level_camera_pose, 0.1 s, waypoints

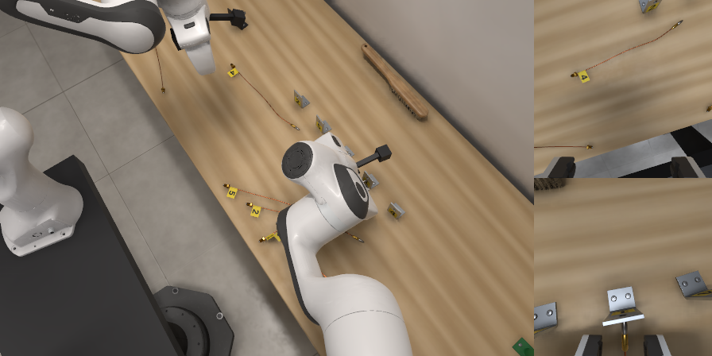R 142 904 382, 51 84 20, 37 0 -93, 34. L -201 743 643, 9 100 -1, 25 -3 -97, 80. Camera 954, -7 91 40, 100 8 0
R536726346551584520537500407034 L450686411509600499525497403080

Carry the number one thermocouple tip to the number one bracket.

R534726345564573525536500407034
